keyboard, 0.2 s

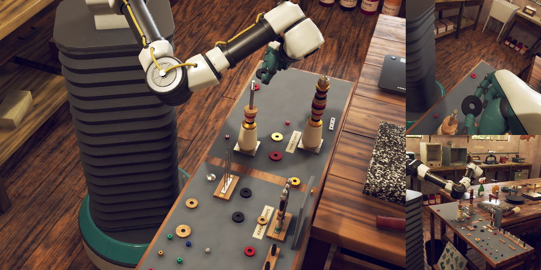R 168 778 1085, -32 95 4, 11 0 99, 19, tips 17 23 107, 17 69 108, 6 44 66, -10 42 59, -21 41 54. Base. Camera 1895, 1 67 74, 100 -1 0

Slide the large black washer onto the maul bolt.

> a11 f1 s5 x3 middle 0 -1 1
